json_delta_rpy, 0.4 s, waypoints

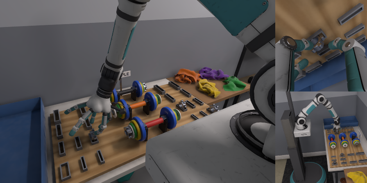R 530 255 97, 0 43 -90, 0 90 43, 158, tips 0 -39 145, 37 -12 148, 69 95 129, -69 94 129, -37 -12 147. Base. Camera -9 324 561, 76 -41 -50, -46 -89 1

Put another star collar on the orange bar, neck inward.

{"arm": {"position": {"x": -0.2, "y": 0.1, "z": -1.5}, "thumb": {"thumb_x": 0.0, "thumb_y": -3.7, "thumb_z": 1.5}, "index": {"index_x": -3.5, "index_y": 1.5, "index_z": -0.5}, "middle": {"middle_x": -0.1, "middle_y": 0.3, "middle_z": -0.4}, "ring": {"ring_x": -0.2, "ring_y": 0.2, "ring_z": -0.2}, "little": {"little_x": 3.8, "little_y": 1.2, "little_z": -0.5}}}
